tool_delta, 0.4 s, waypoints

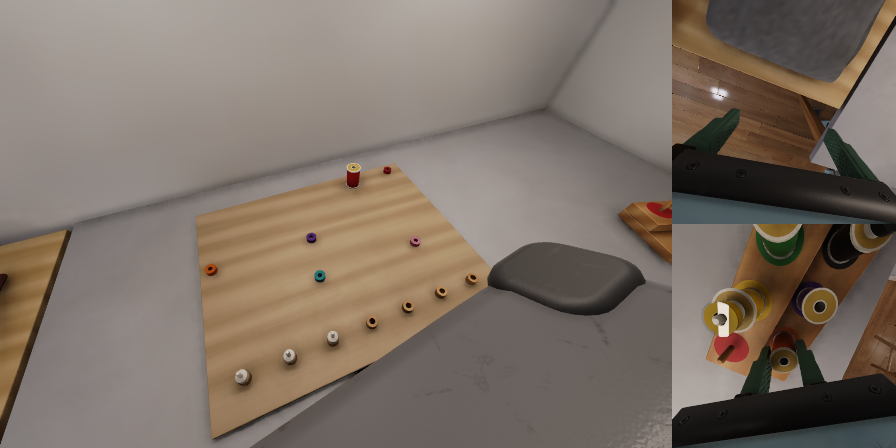R 698 360 293, 0 100 0, 71 0 -70, 31. L -544 237 -147, 0 100 0, 87 0 50, 110. Base. Head -30 50. Camera 418, 0 77 64, 100 0 0

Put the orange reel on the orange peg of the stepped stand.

R500500498500500500519 L500500500 B500500500 E500500
